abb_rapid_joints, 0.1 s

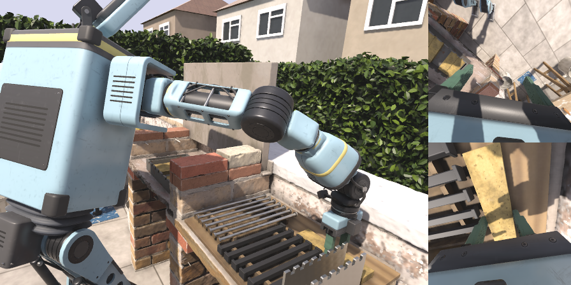R joints 93 98 -119 62 117 -53 80, 181 -782 39, 0 0 -100, 82 -57 0, 56. L joints 129 67 -78 124 115 -110 63, 342 308 400, 0 0 -100, 0 100 0, 110. Torso joints 465. Base. Camera -538 -707 506, 89 39 -26, 41 -91 5
T_ROB_R: MoveAbsJ [93.4,97.5,-119.3,62.3,117.0,-52.8,79.8], vmax, fine, tool0;
T_ROB_R: g_MoveTo 55.6;
T_ROB_L: MoveAbsJ [129.1,67.3,-78.0,124.4,115.0,-110.0,62.6], vmax, fine, tool0;
T_ROB_L: g_MoveTo 110.0;
Set_torso [465.0];
Set_base [0.0,0.0,0.0];

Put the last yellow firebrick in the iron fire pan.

T_ROB_R: MoveAbsJ [93.5,101.2,-113.1,67.0,110.4,-56.8,83.3], vmax, fine, tool0;
T_ROB_R: g_MoveTo 45.6;
T_ROB_L: MoveAbsJ [129.1,67.5,-78.0,124.5,115.0,-110.0,62.4], vmax, fine, tool0;
